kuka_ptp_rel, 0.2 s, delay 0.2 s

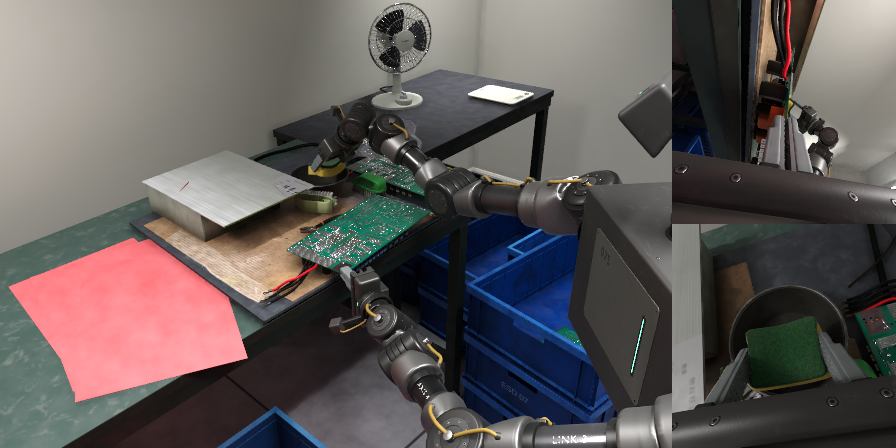R joints 57 49 20 52 -29 -76 -150, 589 -844 104, 45 -51 -73, -75 -66 0, 74. L joints 55 -19 -81 62 7 -10 -40, 536 -379 40, 41 -91 0, 0 0 100, 3. Torso joints 518. Camera 497 721 772, 4 -87 -48, -100 -2 -6

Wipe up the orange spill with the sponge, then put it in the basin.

R: PTP_REL {A1 0.16, A2 0.05, A3 -0.15, A4 -0.34, A5 0.16, A6 0.23, A7 -0.17}
R: GRIP(73.0)
L: GRIP(0.0)
